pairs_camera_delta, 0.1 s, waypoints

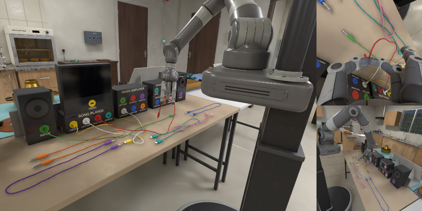R 55 -40 1051, -9 99 14, -5 13 -99, 0, tips 0 -11 159, 30 95 176, 0 7 162, -30 94 176. Base. Camera 437, 4 -95 -32

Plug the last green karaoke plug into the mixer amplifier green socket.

position x=+5 y=+6 z=-18 rotation rx=+0.4 ry=-11.3 rz=-5.3 grip=+1 thumb thumb_x=+0 thumb_y=+22 thumb_z=-16 index index_x=+0 index_y=+0 index_z=+0 middle middle_x=+0 middle_y=-34 middle_z=-29 ring ring_x=+0 ring_y=+0 ring_z=+0 | base forward=+0 left=+0 turn_left=-0.1
